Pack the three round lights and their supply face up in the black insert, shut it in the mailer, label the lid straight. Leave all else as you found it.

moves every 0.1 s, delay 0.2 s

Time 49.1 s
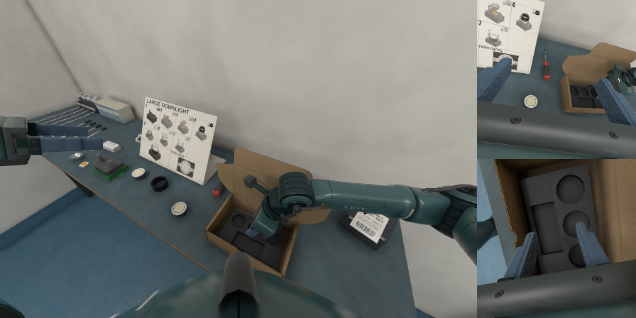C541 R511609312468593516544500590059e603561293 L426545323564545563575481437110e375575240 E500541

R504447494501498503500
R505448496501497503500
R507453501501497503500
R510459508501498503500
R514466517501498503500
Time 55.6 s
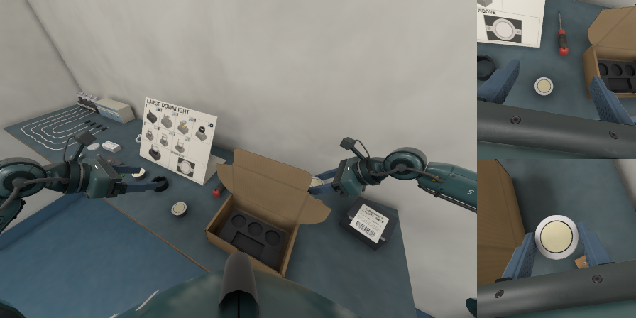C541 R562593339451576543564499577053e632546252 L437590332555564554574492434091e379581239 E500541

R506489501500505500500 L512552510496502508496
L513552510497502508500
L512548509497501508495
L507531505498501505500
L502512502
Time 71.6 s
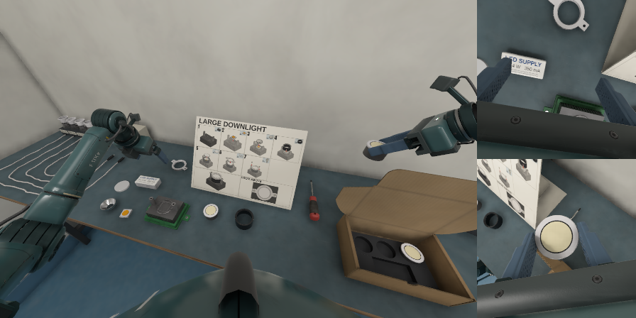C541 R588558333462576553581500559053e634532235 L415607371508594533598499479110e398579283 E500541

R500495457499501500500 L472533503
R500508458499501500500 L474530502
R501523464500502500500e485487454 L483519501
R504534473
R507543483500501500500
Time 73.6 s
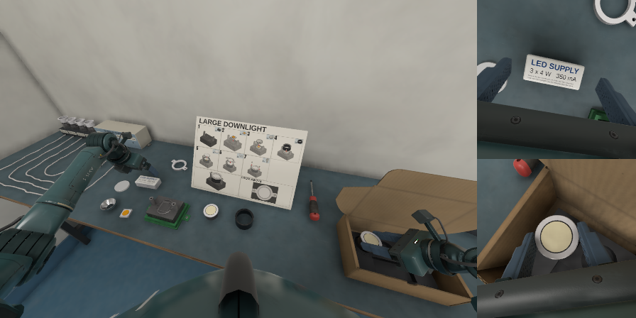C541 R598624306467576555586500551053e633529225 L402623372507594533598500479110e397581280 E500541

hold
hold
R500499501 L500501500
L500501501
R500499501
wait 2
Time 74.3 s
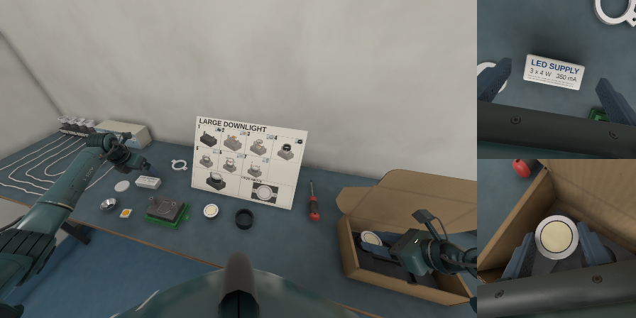C541 R598624306467576556586500551053e633529225 L402623373507594533598500479110e397581280 E500541

hold
R501501501500494500500 L501509500
R501502502500487500500 L501518500
R500501503500483500500 L501523499
R500501502500482500500 L500522500
R500501502500482500500 L500521500e507507499
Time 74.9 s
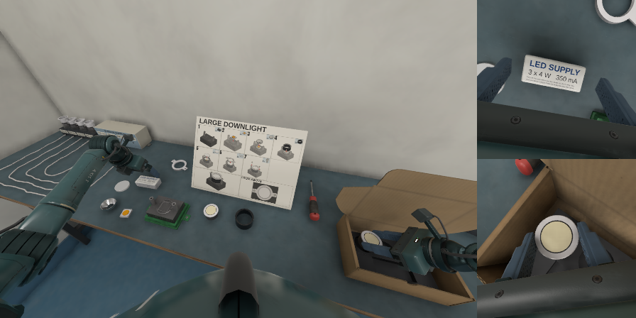C541 R598624307461577551580500560053e634533225 L402628373507594533598500479110e398582280 E500541

R501501502500482500500 L500519500e507507499
R501501501500488500500 L500513500
hold
hold
L500499500500500500496
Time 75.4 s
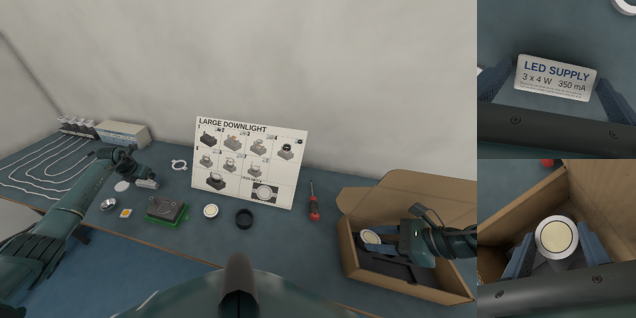C541 R598625308449577539561500579053e634536229 L402637373507594533598500479110e400585279 E500541

hold
L500500500500500500496
hold
L500500500500500500496
hold
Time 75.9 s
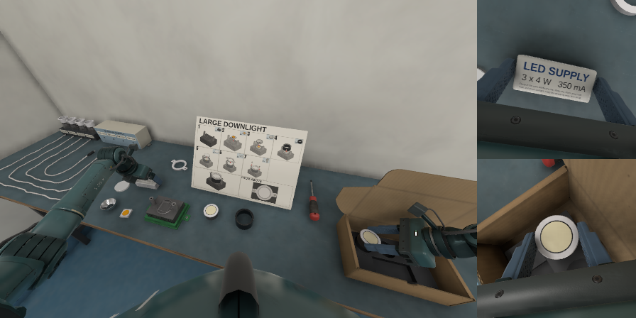C541 R598625308449577539561500579053e634536229 L402636373507594533598500479102e400585279 E500541

L500500500500500500496
hold
L500500500500500500496
R500500500500499500500
L500499500
L500485500
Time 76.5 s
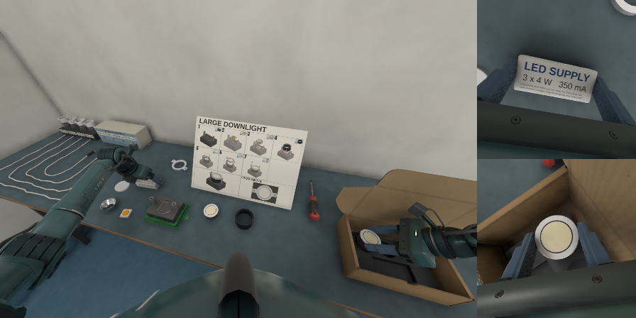C541 R598625308449577539561500579053e634536229 L402636373507594533598500479096e400585279 E500541

L500467500
L500455500
L500455499
L500469500
L499487500
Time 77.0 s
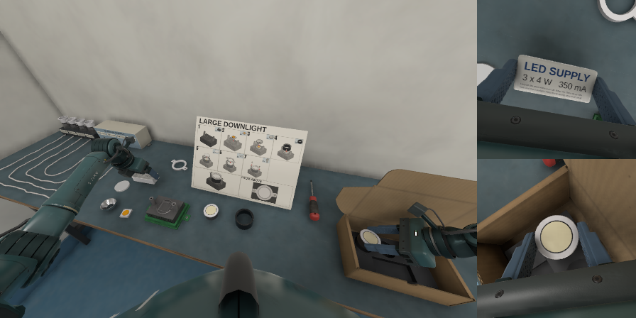C541 R598625308449577539560500580053e634536229 L402623373507594534598500479096e397580280 E500541

hold
hold
R499502499509500493500
R499504499517500487500
R498505498514500490500
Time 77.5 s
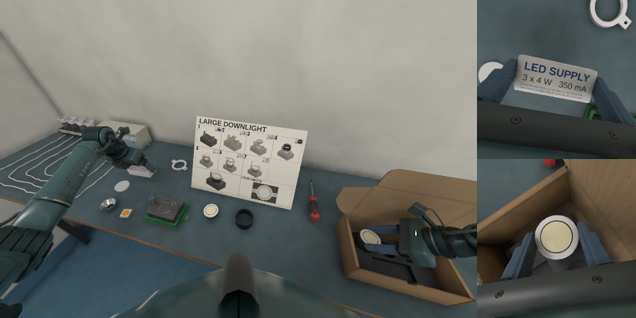C541 R598625308449577540560499580053e634535228 L402617373507594533598500479096e396579281 E500541

R499506498506500496500
R498505498
R498503496499500501500
R499502498495500504500
R501504501491500507500
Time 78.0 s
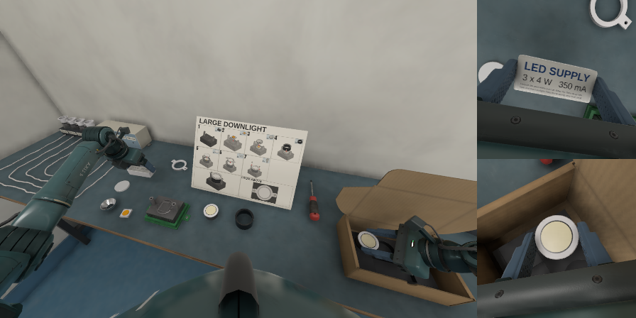C541 R597628307459575552559479578053e634535226 L402618373507594533598500479096e396579280 E500541

R502505503489500508500
R502505503489500508500
R501506502493500505500
R500506501497500502510
R501505500500500500509
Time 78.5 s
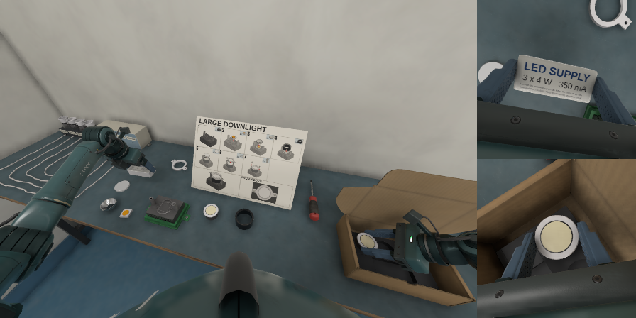C541 R598630307449577540560499580053e634537232 L402618373507594533598500479096e396579281 E500541

hold
hold
R499496500
R498482500
R496467500500500500516
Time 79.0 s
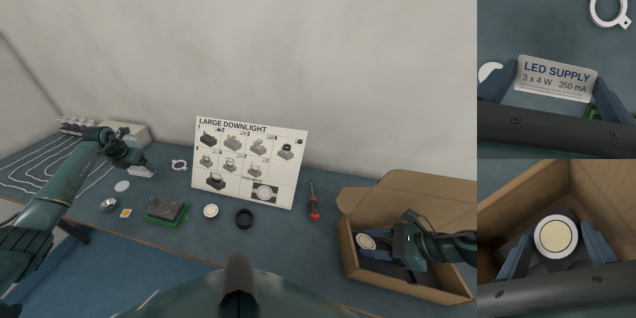C541 R598632308449577539560500580062e634537233 L402618373507594533598500479096e396579281 E500541

R487464499e499493477
R475469498
R462476497500499500500
R453482497
R449488500500498501500
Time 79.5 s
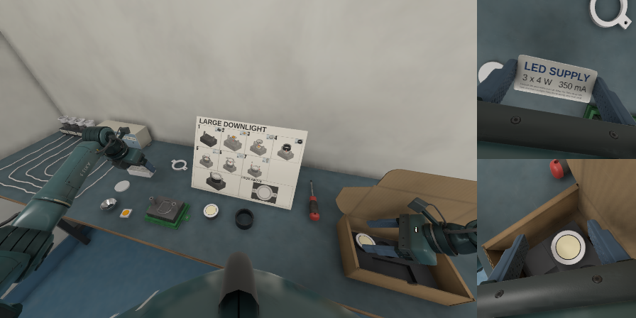C541 R591617307449577539560499580078e633534224 L402618373507594533598500479096e396579281 E500541

R448493504
R449498508500499500500
R449501512500499500500
R449504515
R450506517500499500500
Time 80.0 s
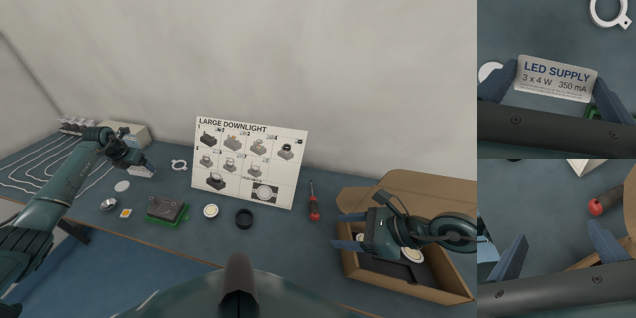C541 R564612309448577538558499582078e634538238 L402618373507594533598500479096e396579281 E500541

R450506518500499500500e488522554
R450507518500499500500e483521555
R450507518500499500500
R450508518500499500500
R450507517500499500500
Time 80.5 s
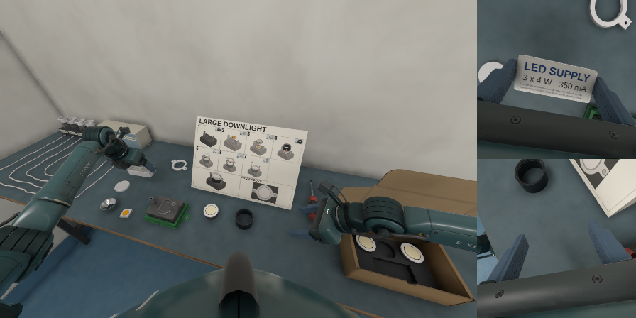C541 R537616318447577536556500583078e627550266 L402618373507594533598500479096e396579281 E500541

R450506516500499500500
R449505515500498501500e462519540
R449505515e460516537
R449504514500499500500e457515534
R448504512500499500500e455515530
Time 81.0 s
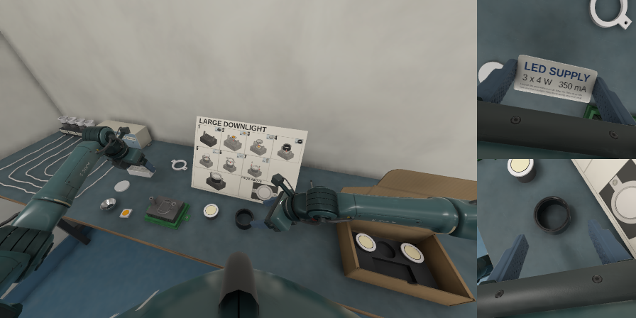C541 R511619327445577534553500585078e608561288 L402618373507594533598500479096e396579281 E500541

R447503511501498500500
R447503511
R448503510500499500500
R451502509500499500500e454505516
R469500506
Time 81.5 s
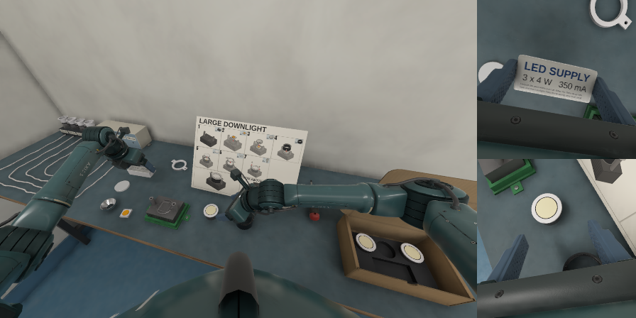C541 R483621333445577533551500586078e584568301 L402618373507594533598500479096e396579281 E500541

R488500503
hold
hold
hold
hold
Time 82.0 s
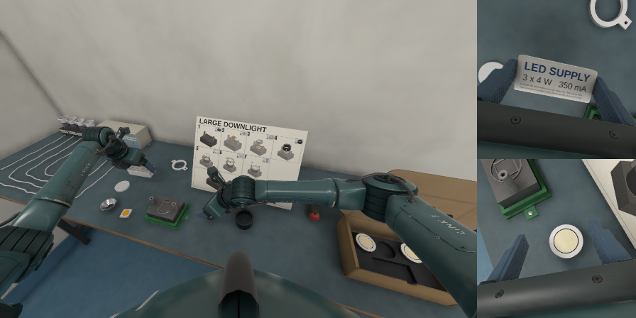C541 R472622335445577533551500586078e576569303 L402618373507594533598500479096e396579281 E500541

R502509502
R503517505
R503521505
R501519502
R501519500
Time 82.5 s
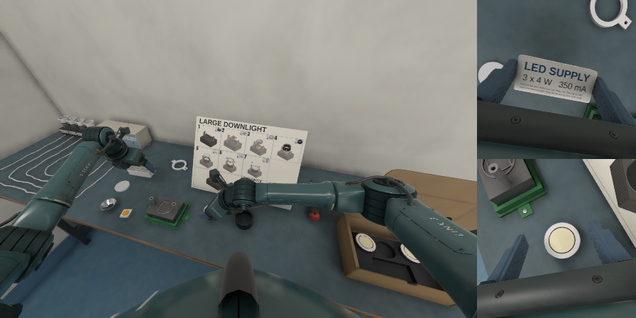C541 R473627337445577533551500586078e576571302 L402618373507594533598500479096e396579281 E500541

R500517500
R500511500
hold
hold
R501500500500500500496
